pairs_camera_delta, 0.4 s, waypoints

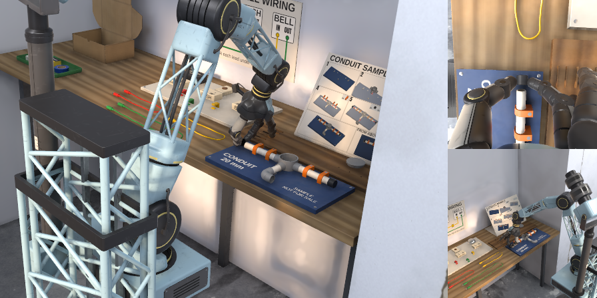R 61 -34 2062, -27 73 62, 70 -29 65, 19, tips 0 -23 176, 30 108 169, 0 20 178, -30 109 169. Base. Camera 896, 5 -90 -43

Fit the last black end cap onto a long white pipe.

position x=+1 y=+5 z=+0 rotation rx=-10.4 ry=+4.1 rz=-8.9 grip=-15 thumb thumb_x=+0 thumb_y=+3 thumb_z=-2 index index_x=+0 index_y=+0 index_z=+0 middle middle_x=+0 middle_y=-6 middle_z=-2 ring ring_x=+0 ring_y=+0 ring_z=+0
